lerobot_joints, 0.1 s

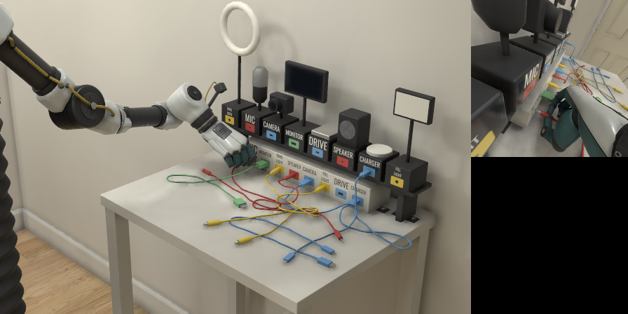R joints 30 19 45 -31 -66 117, 516 -552 14, 33 -18 -93, -31 -95 8, 0, tips 19 34 106, 20 53 108, 7 45 63, -10 43 56, -22 41 51. Torso joints 422. Base. Camera -1058 -1269 809, 83 39 -41, 43 -90 1
{"j1.pos": 29.9, "j2.pos": 19.2, "j3.pos": 44.8, "j4.pos": -30.6, "j5.pos": -66.2, "j6.pos": 116.7, "grip.pos": 0, "thumb_x.pos": 19.4, "thumb_y.pos": 34.3, "thumb_z.pos": 106.1, "index_x.pos": 19.9, "index_y.pos": 53.1, "index_z.pos": 108.3, "middle_x.pos": 6.9, "middle_y.pos": 45.1, "middle_z.pos": 63.0, "ring_x.pos": -10.3, "ring_y.pos": 42.8, "ring_z.pos": 55.6, "little_x.pos": -21.8, "little_y.pos": 41.3, "little_z.pos": 51.0, "t1.pos": 422.1, "forward.pos": 0.0, "left.pos": 0.0, "turn_left.pos": 0.0}

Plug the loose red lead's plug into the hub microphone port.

{"j1.pos": 31.1, "j2.pos": 19.2, "j3.pos": 42.9, "j4.pos": -31.0, "j5.pos": -65.5, "j6.pos": 116.9, "grip.pos": 0, "thumb_x.pos": 20.0, "thumb_y.pos": 38.2, "thumb_z.pos": 103.4, "index_x.pos": 20.5, "index_y.pos": 46.4, "index_z.pos": 104.3, "middle_x.pos": 6.9, "middle_y.pos": 45.2, "middle_z.pos": 63.1, "ring_x.pos": -10.6, "ring_y.pos": 42.7, "ring_z.pos": 55.6, "little_x.pos": -21.4, "little_y.pos": 41.3, "little_z.pos": 51.1, "t1.pos": 422.1, "forward.pos": 0.0, "left.pos": 0.0, "turn_left.pos": 0.0}
